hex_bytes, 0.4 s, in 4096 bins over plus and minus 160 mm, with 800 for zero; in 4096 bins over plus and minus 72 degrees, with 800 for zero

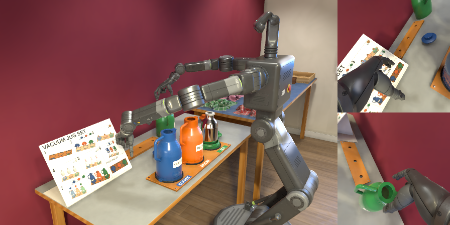R -40 544 1867, 0 100 0, -100 0 1, 91, tips 15 -7 124, 24 98 127, 6 100 125, -10 40 66, -22 39 60. L -217 647 1306, 0 100 0, 41 0 -91, 92, tips 15 6 125, 23 -101 125, 6 -100 125, -10 -41 66, -21 -39 59. Base. Camera 811, -1 33 94, 100 2 0

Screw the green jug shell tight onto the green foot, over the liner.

7E57FD9B780F7FF8000B48008008008008008008008008008008008008008008008008008008008008000AC800800800800800800800800800800800800800800800800800800
